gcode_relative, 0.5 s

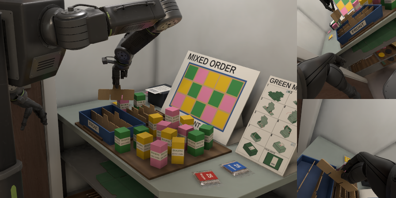R 521 -34 169, 0 6 -100, 72 70 4, 0, tips 13 33 104, 20 43 106, 5 44 105, -9 36 47, -18 35 43. L 240 156 53, -8 0 -100, -98 21 8, 81, tips 13 10 103, 18 -89 104, 3 -90 105, -11 -90 102, -24 -88 86. Base. Camera -823 -977 678, 81 48 -33, 51 -86 0

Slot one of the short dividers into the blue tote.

T1 G91 G1 X-34.8 Y33.1 Z-17.1 A0.5 B-0.5 C15.9 S0.0
